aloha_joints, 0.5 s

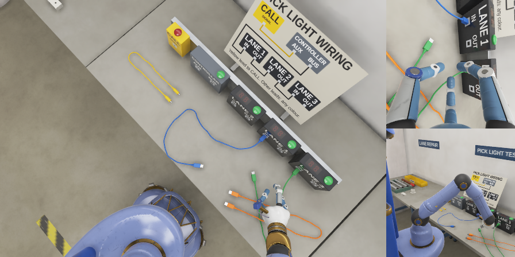R joints 45 42 11 111 -102 -40 100, 563 -151 96, 62 42 -66, 76 -53 37, 29, tips 0 -22 147, 20 11 146, -19 12 147. Torso joints 592. Base. Camera 390 88 1143, 11 13 -98, 72 -69 -1
[0.789, 0.731, 0.187, 1.935, -1.788, -0.695, 1.739, 0.20, 0.000, -0.022, 0.147, 0.020, 0.011, 0.146, -0.019, 0.012, 0.147, 0.592, 0.000, 0.000, 0.000]

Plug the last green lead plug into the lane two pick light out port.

[0.765, 0.821, 0.129, 1.845, -2.059, -0.875, 1.706, 0.20, 0.000, -0.022, 0.146, 0.020, 0.011, 0.146, -0.019, 0.012, 0.147, 0.592, 0.000, 0.000, 0.000]
